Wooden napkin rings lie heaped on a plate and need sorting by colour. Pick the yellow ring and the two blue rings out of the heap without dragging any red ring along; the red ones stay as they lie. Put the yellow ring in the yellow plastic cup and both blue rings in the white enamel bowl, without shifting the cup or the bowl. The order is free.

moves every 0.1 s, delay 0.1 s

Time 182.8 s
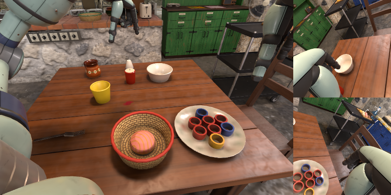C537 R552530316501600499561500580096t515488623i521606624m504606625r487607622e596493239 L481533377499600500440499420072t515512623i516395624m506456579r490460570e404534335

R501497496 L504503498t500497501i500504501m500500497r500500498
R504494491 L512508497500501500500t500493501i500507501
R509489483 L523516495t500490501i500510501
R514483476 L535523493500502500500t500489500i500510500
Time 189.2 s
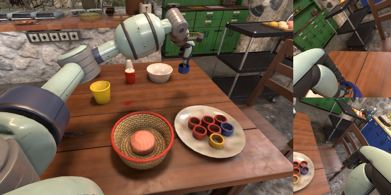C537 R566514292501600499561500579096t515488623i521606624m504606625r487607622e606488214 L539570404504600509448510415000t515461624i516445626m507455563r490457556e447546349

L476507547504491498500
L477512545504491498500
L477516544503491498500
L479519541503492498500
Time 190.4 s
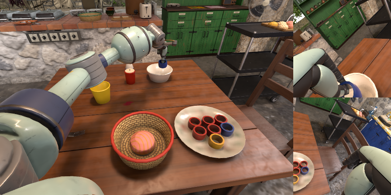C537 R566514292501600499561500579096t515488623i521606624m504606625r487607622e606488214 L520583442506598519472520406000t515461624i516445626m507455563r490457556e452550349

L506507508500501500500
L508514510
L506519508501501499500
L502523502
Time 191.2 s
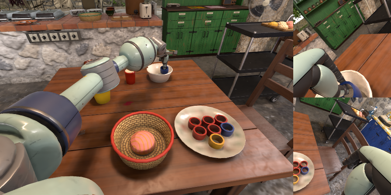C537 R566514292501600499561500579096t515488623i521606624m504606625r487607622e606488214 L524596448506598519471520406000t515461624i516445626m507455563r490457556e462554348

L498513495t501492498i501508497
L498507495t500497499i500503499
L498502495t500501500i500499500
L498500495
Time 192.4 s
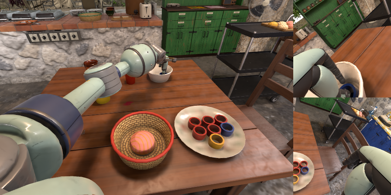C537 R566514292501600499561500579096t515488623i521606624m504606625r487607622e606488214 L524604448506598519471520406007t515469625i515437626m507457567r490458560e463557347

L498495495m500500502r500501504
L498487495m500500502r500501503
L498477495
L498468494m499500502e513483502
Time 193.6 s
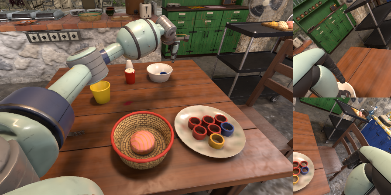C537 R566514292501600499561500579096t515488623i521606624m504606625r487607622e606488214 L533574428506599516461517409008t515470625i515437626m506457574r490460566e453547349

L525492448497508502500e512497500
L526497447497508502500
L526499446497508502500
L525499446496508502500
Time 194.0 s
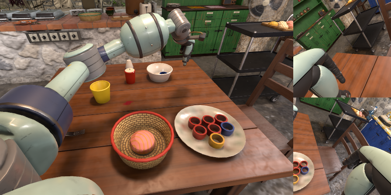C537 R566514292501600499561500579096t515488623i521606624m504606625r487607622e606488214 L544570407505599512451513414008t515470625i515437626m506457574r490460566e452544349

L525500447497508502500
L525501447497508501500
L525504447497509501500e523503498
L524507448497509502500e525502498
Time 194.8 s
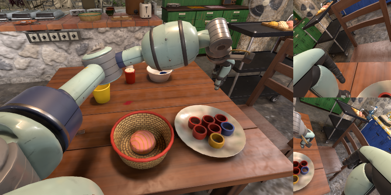C537 R566514292501600499561500579096t515488623i521606624m504606625r487607622e606488214 L565575363502600504432504427008t515470625i515437626m506457574r490460566e465547348

L518523460498506501500
L514517471498504501500
L508512482499503501500
L503506491
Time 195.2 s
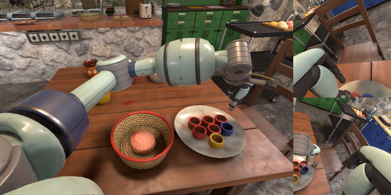C537 R566514292500600499561500579096t515488623i521606624m504606625r487607622e606488214 L573584347500600501426501433008t515470625i515437626m506457574r490460566e474551346

hold
hold
L498506500
L498515500499500499500
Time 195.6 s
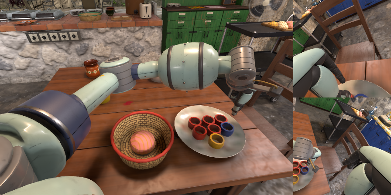C537 R566514292501600499561500579096t515488623i521606624m504606625r487607622e606488214 L574586345500600501425500434008t515470625i515437626m506457574r490460566e475552346

L498524499
L498527499
L498526499
L499521499
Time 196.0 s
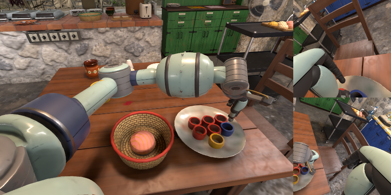C537 R566514292501600499561500579096t515488623i521606624m504606625r487607622e606488214 L574595345501600500425500434008t515470625i515437626m506457574r490460566e473557345

L499517499
L499514499t500497500i500504500e503506498
L499510499t500494500i500507500
L499504499t500494500
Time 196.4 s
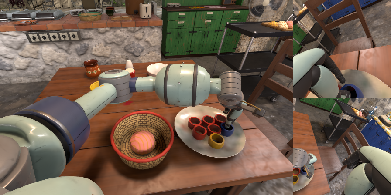C537 R566514292501600499561500579096t515488623i521606624m504606625r487607622e606488214 L574603345500600500425500434008t515470625i515437626m506457574r490460566e472561345

Lt500494500i501507500
Lt500494499i501507499
Lt500494499i501506499
Lt500498499
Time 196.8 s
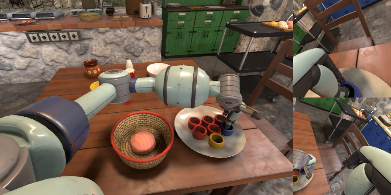C537 R566514292501600499561500579096t515488623i521606624m504606625r487607622e606488214 L574605345501600500425500434000t515463625i516445626m506457574r490460566e472561345

L500499499t501494498i501508498m500500499r500500499
Lt501490497i502512496m500500497r500500497
Lt501488496
Li502512496m500500497r500500497
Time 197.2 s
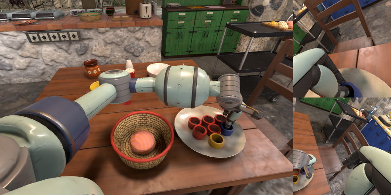C537 R566514292501600499561500579096t515488623i521606624m504606625r487607622e606488214 L574605345501600500425500434000t515463625i516447626m506457573r490460565e472561345

L499497499i502511496m500500497r500500497
L499490499m500500497
L499480499m500500497r500500497
L497471501
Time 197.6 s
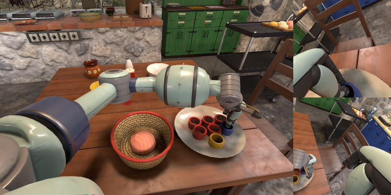C537 R566514292501600499561500579096t515488623i521606624m504606625r487607622e606488214 L574603345501600500425500434000t515462624i517447626m506457569r490460561e472561345

L494465505500499500500t502489497m500500497r500499497
L487461516500497500500
L481461527500495500500m500500497r500499498
L476461534501494500500e486481505
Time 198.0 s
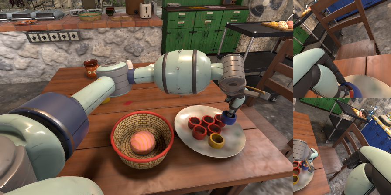C537 R566514292500600499561500579096t515488623i521606624m504606625r487607622e606488214 L571590349501600500426500433000t515462625i517447626m506456566r490459558e471555346

L474463536501493500500m500499498r500499499e486482504
L473468538501493500500e485486503
L471475540501493500500e484490503
Re502507505 L469483544501492499500e483494502
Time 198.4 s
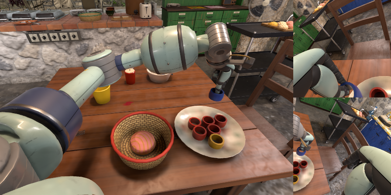C537 R566514292501600499561500579096t515488623i521606624m504606625r487607622e606488214 L561576364501600501433501426000t515462625i517447626m506456564r490458556e462547349

L468490546501491499500
L468491546502491499500
L467500545501492500500
L467499546501492500500
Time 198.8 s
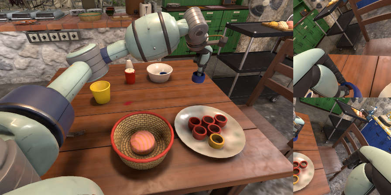C538 R566514292501600499561500579096t515488623i521606624m504606625r487607622e606488214 L549570383502600503442503418000t515462625i517447626m506456564r490458556e453545349

L467500547502491500500
L468501547502491499500e497499500
L468502546502491499500
L468504545501492499500
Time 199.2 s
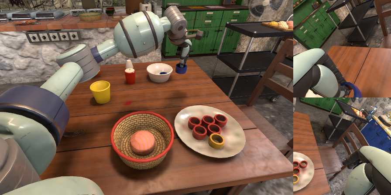C538 R566514292501600499561500579096t515488623i521606624m504606625r487607622e606488214 L535570404502600504453505412000t515462625i517447626m506456564r490458556e446544349

L468509544501492499500
L468514544502492500500
L469517543502492500500
L472520539501492499500
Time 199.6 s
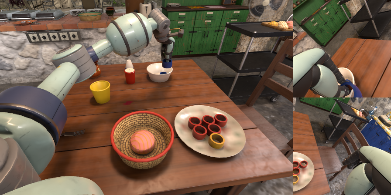C537 R566514292501600499561500579096t515488623i521606624m504606625r487607622e606488214 L522574423502600506463506407000t515462625i517447626m506456564r490458556e444545349

L475521534501493499500t503488496m500499499r500499499
L480517525501495500500
L486511516501497500500
L493505506
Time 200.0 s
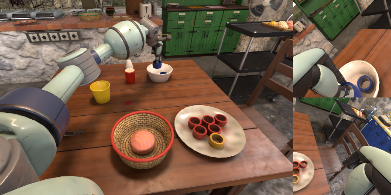C538 R566514292501600499561500579096t515488623i521606624m504606625r487607622e606488214 L512582439502600507473507404000t515462625i517447626m506455563r490457556e447548349

hold
L499499497501500500500
hold
hold
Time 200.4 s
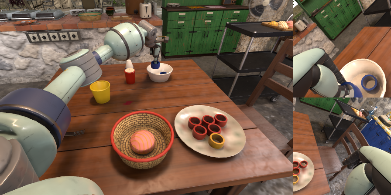C537 R566514292501600499561500579096t515488623i521606624m504606625r487607622e606488214 L510584441502600508474508404000t515462625i517447626m506455563r490457555e448548349

L500502504500499499500
L501507510
L502513511500499499500
L502519509
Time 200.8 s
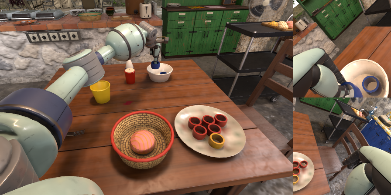C537 R566514292501600499561500579096t515488623i521606624m504606625r487607622e606488214 L511586444503600508474508404000t516462625i517447626m506455563r490457555e451548349

L500522503
L499523498
L498523496
L499522495
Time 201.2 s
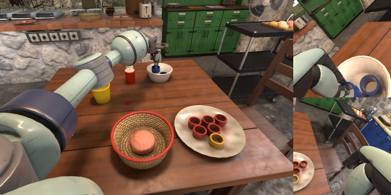C538 R566514292501600499561500579096t515488623i521606624m504606625r487607622e606488214 L511595447503600507475508403000t516462625i517447626m506455563r490457555e457551349

L499518495
L498513495t502491497i501509497
L498507495t500497499i500503499
L498503495t500501500i500499500
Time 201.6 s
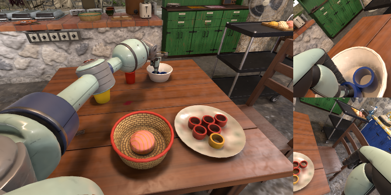C538 R566514292501600499561500579096t515488623i521606624m504606625r487607622e606488214 L511603447503600508475508404000t516462625i517447626m506455563r490457555e458555348

hold
Lt500501500i500499500
hold
Lt501503500i500497500
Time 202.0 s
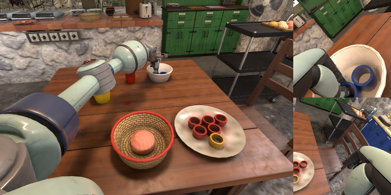C537 R566514292501600499561500579096t515488623i521606624m504606625r487607622e606488214 L511604447503600508475508404000t515464625i517445626m506455563r490457555e458556348

Lt500506499i499493499m500501503r500501503
Lt500507499i499492499r500502506
Lt500505500m500501507r500502507
Lt500501500m500500503r500502506
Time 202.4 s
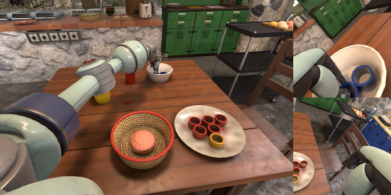C537 R566514292501600499561500579096t515488623i521606624m504606625r487607622e606488214 L511604447503600508475508404006t515468624i516440625m506455565r490458558e458556348

L498497495m500502505r500501505
L498490495m500501504e516492499
L499480495m500500505
L498470495m500500502r500500501
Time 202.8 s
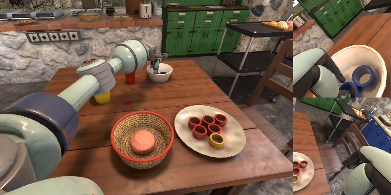C538 R566514292501600499561500579096t515488623i521606624m504606625r487607622e606488214 L511603447503600507475508403008t515470624i516436625m506457570r490460565e458555348

L499466493m500500502
L502464486500501500500
L506465476500502500500
L510465466500503500500m500499501
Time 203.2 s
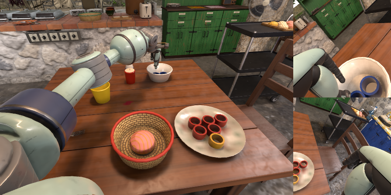C537 R566514292501600499561500579096t515488623i521606624m504606625r487607622e606488214 L512590445503600508475508404008t515470624i516436625m506457573r490460566e454549349

L512466460499504500500
L514468455499505500500
L515472453499505500500e495493500
L517479450499506500500e496492500
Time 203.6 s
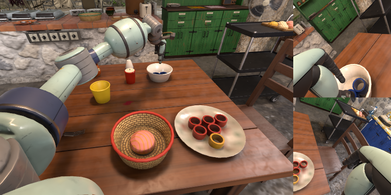C537 R566514292501600499561500579096t515488623i521606624m504606625r487607622e606488214 L517577430503600508469508405008t515470624i516436625m506456574r490460566e444546349

L517485448498506501500e501497500
L518492447498506501500e503502500
L518497447498506501500e504503500
L518500446498507501500
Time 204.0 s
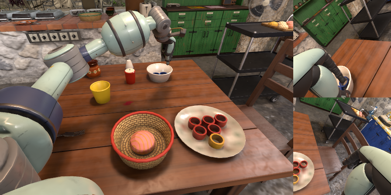C537 R566514292501600499561500579096t515488623i521606624m504606625r487607622e606488214 L524570410503600506462507408008t515470624i516436625m506456574r490460566e439545349

L518500446498507500500
L518500446499506500500
L518500446499506501500
L518499447498506501500
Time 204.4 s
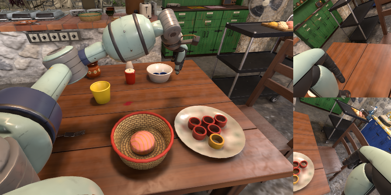C537 R566514292501600499561500579096t515488623i521606624m504606625r487607622e606488214 L532571387503600505454506412008t515469624i516436625m506456574r490460566e438546348

L518500447498506501500e521499503
Re502506506 L518502447499506501500
L518505447499506501500e524505502
L518505448499507500500e527508501
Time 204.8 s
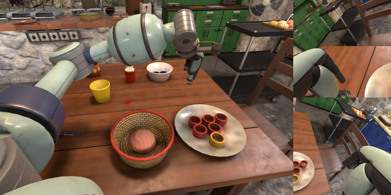C537 R566513292500600499561501579096t515488623i521606624m504606625r487607622e606488214 L539570365501600503446503416008t515470624i516436625m506456574r490460566e444543349

L517515447498507501500e529511500
L517515450499506501500
L516519451499505500500
L515522454499505500500
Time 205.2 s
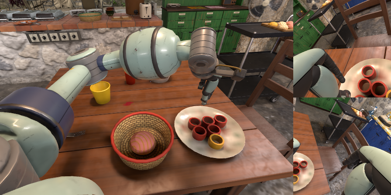C537 R566515292501600499561500579096t515488623i521606624m504606625r487607622e606488214 L547577344501600502438502421008t515469624i516436625m506456574r490460566e454548349

L514522459499504500500
L510518470499503501500
L506512480499502501500
L502506489
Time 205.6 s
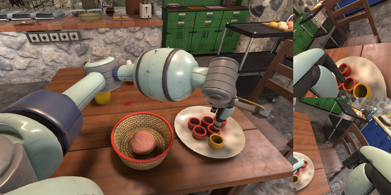C537 R566515292501600499561500579096t515488623i521606624m504606625r487607622e606489214 L553585328501600501434501425008t515469624i516436625m506456574r490460566e465553348

hold
hold
hold
L499506500500501499500
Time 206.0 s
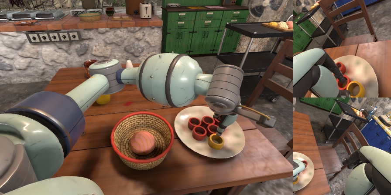C537 R566515292501600499561500579096t515488623i521606624m504606625r487607622e606489214 L553587325500600501433500425008t515469624i516436625m506456574r490460566e467554347

L498515500e495508500
L497524499500501500500
L497527499
L498525499
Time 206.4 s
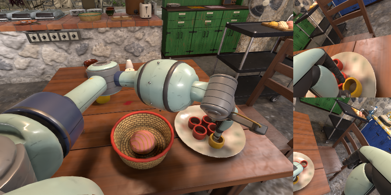C537 R566514292501600499561500579096t515488623i521606624m504606625r487607622e606488214 L553593325500600500432501426008t515469624i516436625m506456574r490460566e465556347

L499521499
L499517499
L499514499t500499500i500501500
L499509499t500496500i500505500
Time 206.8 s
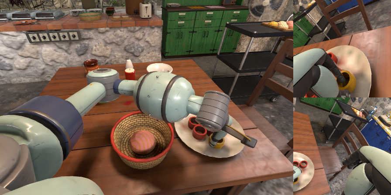C537 R566514292501600499561500579096t515488623i521606624m504606625r487607622e606488214 L552602325500600500432501426008t515469624i516436625m506456574r490460566e463561347

L500505499
Lt500496500i500505500
Lt500496500i501505500
Li501505500
